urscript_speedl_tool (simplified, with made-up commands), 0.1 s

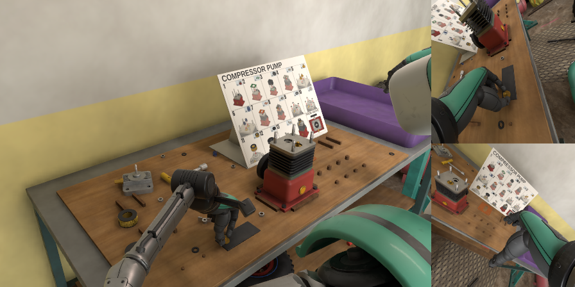R 491 292 842, -1 100 0, -64 -1 77, 96, tips 15 -12 123, 21 106 124, 4 106 125, -13 107 122, -28 104 102. L 25 551 614, -1 100 0, -50 -1 -86, 6, tips 15 -32 124, 15 -62 125, 7 -43 74, -10 -40 66, -22 -39 59. Base. Camera 578, 0 46 89, 100 -1 0

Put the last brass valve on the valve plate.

right: speedl(in_tool([0.000, 0.000, 0.000, 0.00, 0.00, 0.00]), a=5)
right: rq_move(0)
right: set_thumb([0.000, 0.000, 0.000])
right: set_index([0.000, 0.000, 0.000])
right: set_middle([0.000, 0.000, 0.000])
right: set_ring([0.000, 0.000, 0.000])
right: set_little([0.000, 0.000, 0.000])
left: speedl(in_tool([0.000, 0.000, 0.000, 0.00, 0.00, 0.00]), a=5)
left: rq_move(238)
left: set_thumb([0.000, 0.000, 0.000])
left: set_index([0.002, 0.004, 0.010])
left: set_middle([0.000, 0.000, 0.000])
left: set_ring([0.000, 0.000, 0.000])
left: set_little([0.000, 0.000, 0.000])
set_base([0.000, 0.000, 0.00])
